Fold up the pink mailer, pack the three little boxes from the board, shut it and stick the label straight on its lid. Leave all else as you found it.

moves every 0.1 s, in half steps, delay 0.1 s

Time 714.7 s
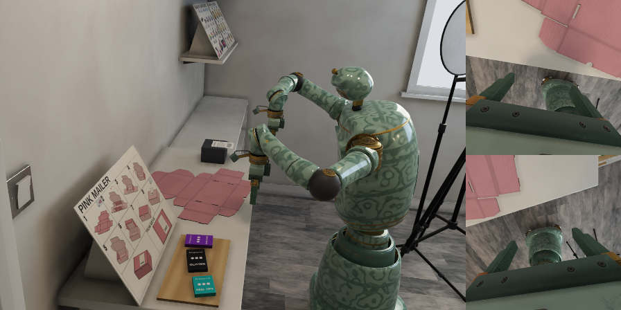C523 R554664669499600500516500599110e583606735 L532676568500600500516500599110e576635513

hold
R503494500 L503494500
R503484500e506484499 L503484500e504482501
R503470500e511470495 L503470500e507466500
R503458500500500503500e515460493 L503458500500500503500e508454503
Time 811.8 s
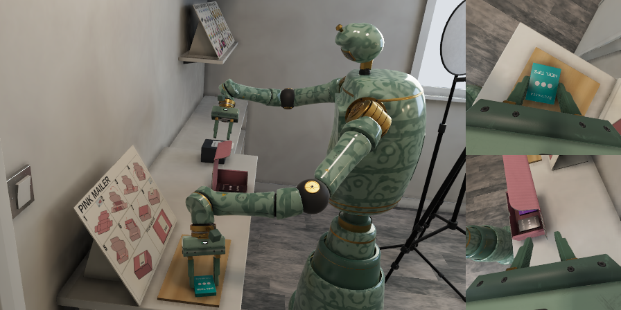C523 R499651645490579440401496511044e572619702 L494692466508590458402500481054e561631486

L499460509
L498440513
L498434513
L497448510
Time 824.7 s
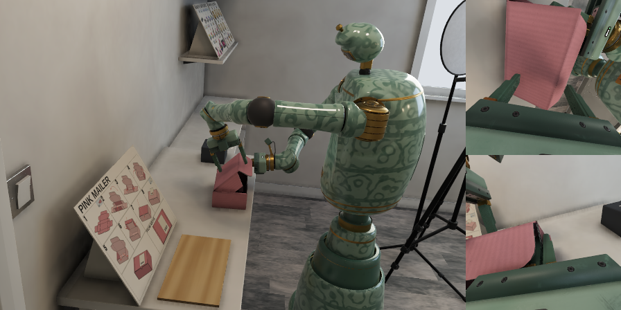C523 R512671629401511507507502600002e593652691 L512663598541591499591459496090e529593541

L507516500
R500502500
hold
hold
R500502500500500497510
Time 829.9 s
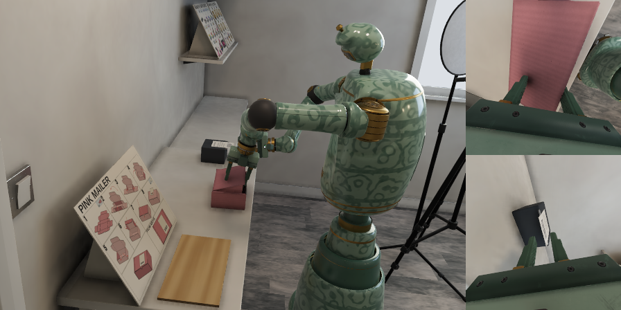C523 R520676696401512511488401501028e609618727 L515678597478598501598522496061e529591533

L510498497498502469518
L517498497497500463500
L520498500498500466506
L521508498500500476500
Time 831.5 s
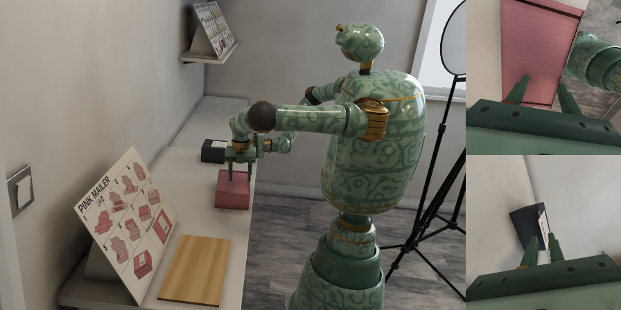C523 R515677696401511510489401501020e607619726 L518675598505600500600495495058e529593533

R472500502 L451482536499498504500
R492500501500500500490 L450482538501500506471
L451484536501500506500
L456486533501500506500
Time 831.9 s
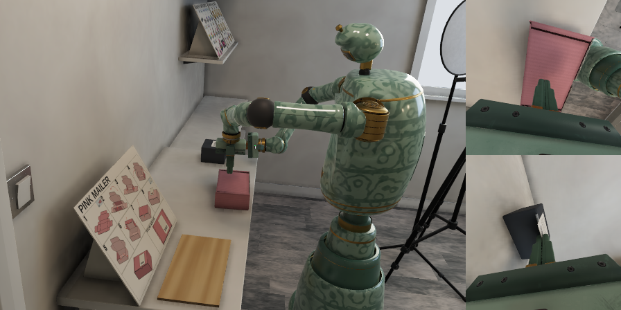C523 R510677697401510510490400501000e602619724 L508671606503600500600497496000e529593541

L472490522501500506500
R506500499
R518490499
R535480496
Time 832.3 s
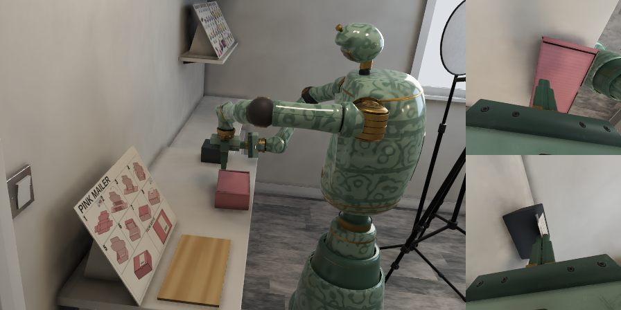C523 R510677697401510510490400501000e602619724 L503670610501600500600499496000e529593547

R548474495
R540474489
R523482448500498500500
R511490404501496498500e470522480
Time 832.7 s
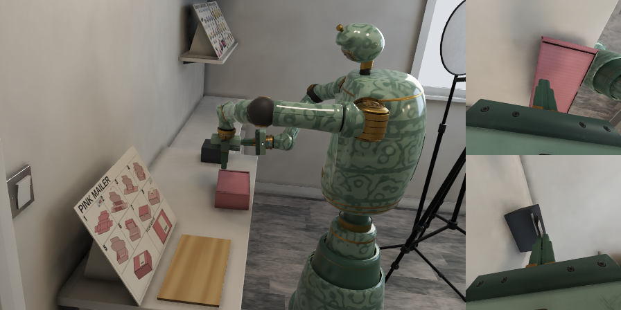C523 R518672692401511509489401501000e608617727 L503669610500600500600500496000e529593547

R507492381500496497500e454534469
R507492379498496499500e453542463
R508494380498496499500e451548455
R507494381501496498500e453550449
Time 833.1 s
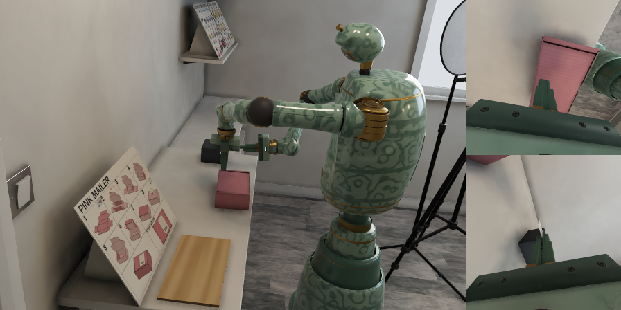C523 R519670669401512507488401501000e600623721 L503670610500600500600500496000e529593547

R507494381501496498500e454554441 L500498500
R508496380500496497500e455556433
R507498379e461558422
R507498379500498500500e466558411
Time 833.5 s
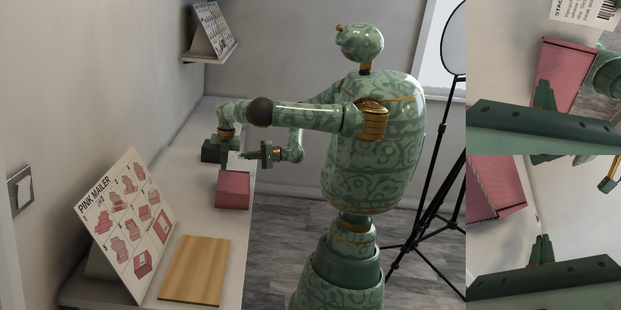C523 R520670640401514504486401501000e588638704 L503669610500600500600500496000e529593547

R507500381e471556407
R508502387e476550404
R503506401e483540411
R502508420e489528427
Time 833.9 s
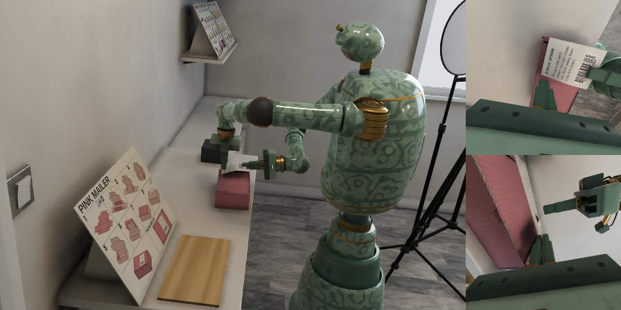C523 R521670619401514504486401500000e584647689 L503669610500600500600500496000e529593547

R501506454
hold
hold
hold
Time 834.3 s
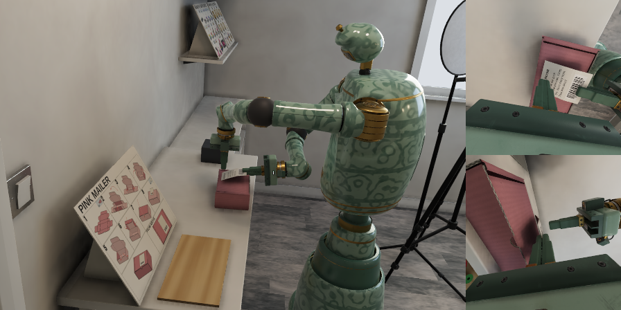C523 R521671610401514504486401500000e582651679 L503669610500600500600500496000e529593547

hold
hold
hold
R502498501
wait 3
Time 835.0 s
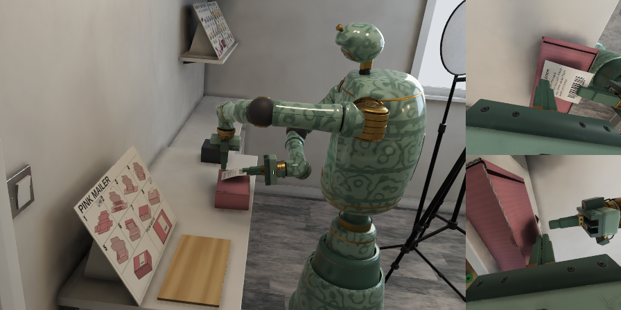C523 R521671611401514504486401500000e582650679 L503669610500600500600500496000e529593547

R500508500 L503512500
R500518500500500497500 L504526501
R499522502499498494500 L507532500
R500520503499498494500 L506530499
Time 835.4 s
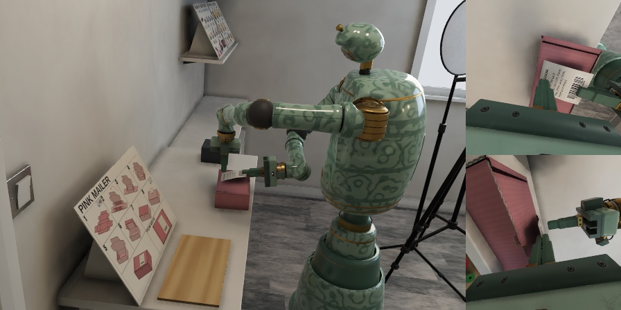C523 R521674611401516503484401501000e583651679 L503674610500600500600500496000e529596547

R502512501 L503526500
L503524500e501510506
L502518501
L502512501
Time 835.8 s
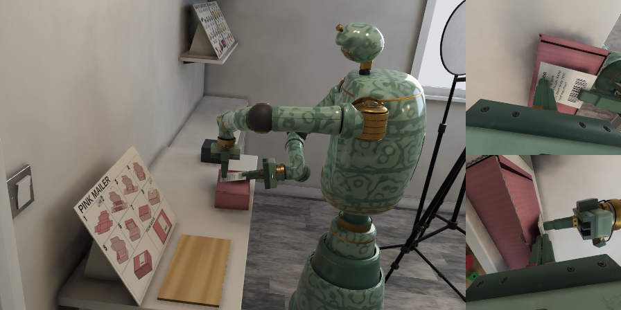C523 R521676611402517503483401501000e583651679 L504679610500600500600500496000e530599548

hold
R500498500500500500510
R503496500500500500508
R503494500
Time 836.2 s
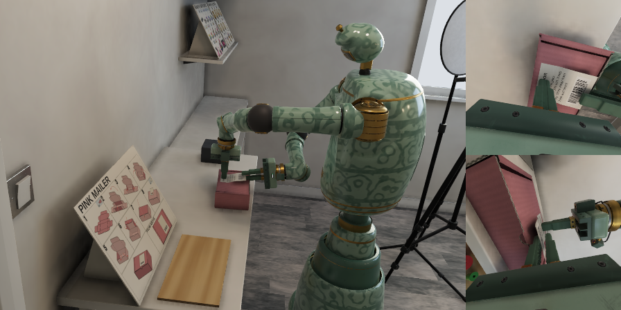C523 R521676611402517503483401501010e583651679 L504680610500600500600500496000e530599548

R503494500
R506494499500500500506
R520496500
R534498500
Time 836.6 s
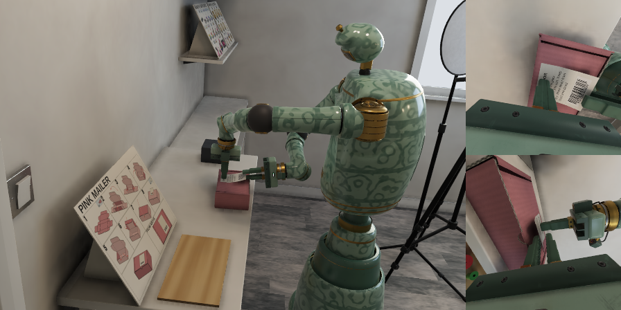C523 R523675611402517503483402501012e584652680 L504680610500600500600500496000e530599548

R542500501e519512501
R540504499e517510500
R523518499e512510497
R507528500e506508495
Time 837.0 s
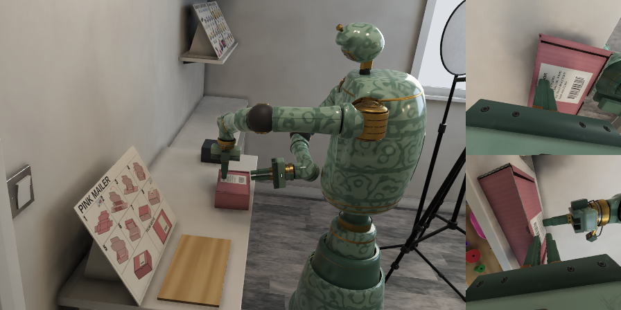C523 R530676611402517503483402501012e587653680 L504680610500600500600500496000e530599548

R498520499
R497508500
hold
hold
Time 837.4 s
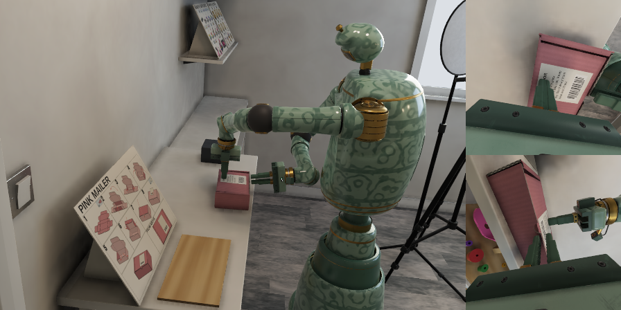C523 R530679611402517503483401501012e588654679 L504680610500600500600500496000e530599548

hold
L501504498
hold
L508506499
L521506498
L533506499
L538508498
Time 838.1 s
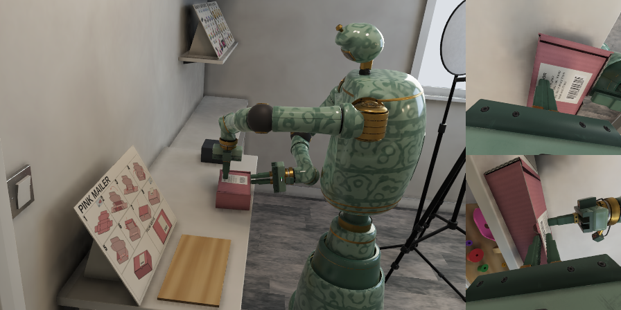C523 R530679611402517503483401501012e588654679 L507680609499600500600501496000e529598547

L541506498
L541506498
L541506498
L541508498
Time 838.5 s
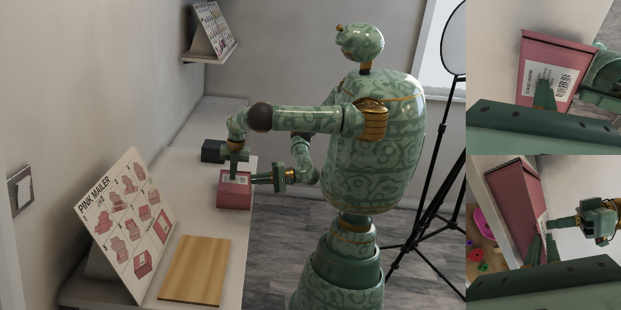C523 R530679611402517503483402501012e588655679 L513680609499600500600501496000e529597546

L540506499
L543506499
L533506499
L518506499
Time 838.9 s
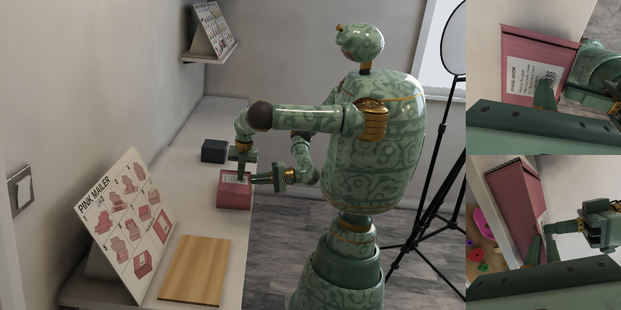C523 R530679611402517503483402501012e588655679 L520680609498600500600502496000e529596545

hold
hold
hold
R511490523501496498507 L506482499
R525480548501490496520 L506456495500500497520
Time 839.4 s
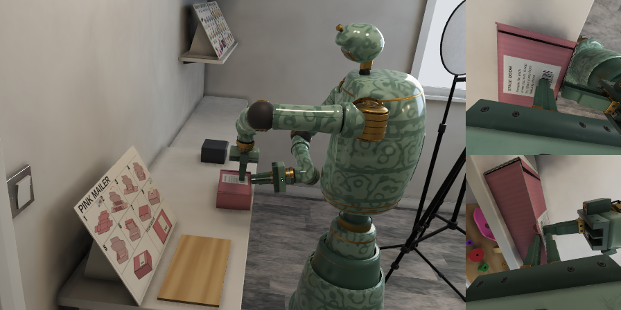C523 R531679611402517503483402500014e588654679 L521680609499600500600501496000e529596545

R532474565501484496500 L504438471
R531470577499482494514e506434604 L508436441498500499525
R527470579500480493500e507416609 L510438425
R525470580501478491514e518404607 L509438423498500499520
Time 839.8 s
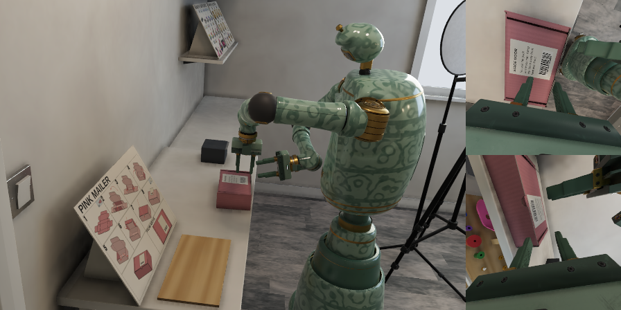C523 R537673626403522491478402498046e590646697 L523668601500600500600500496040e529587537

R527470582501478491500e533398601 L510438425
R525470578500480493500e544400589 L511440431
R516482546e530436554 L507464456
R505494516e513478517 L503488482
